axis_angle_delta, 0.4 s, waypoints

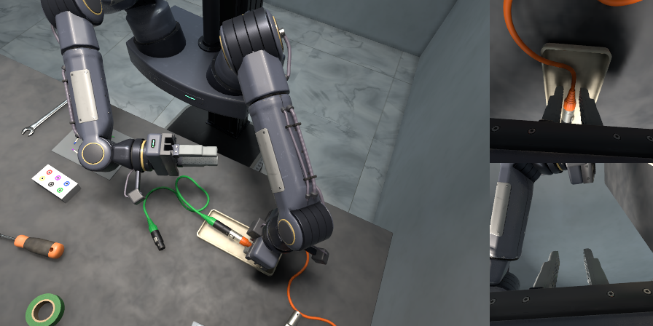R 426 310 160, -52 85 3, -15 -5 -99, 34. L 496 464 20, 2 -32 -95, 100 6 1, 22. Camera 725 519 721, -49 -22 -85, -51 86 8

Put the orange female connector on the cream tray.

right position: 0.1 0.0 -0.1; rotation: -0.51 -0.32 0.80 0.8
left position: -0.1 0.3 1.1; rotation: -0.11 -0.83 0.55 0.2
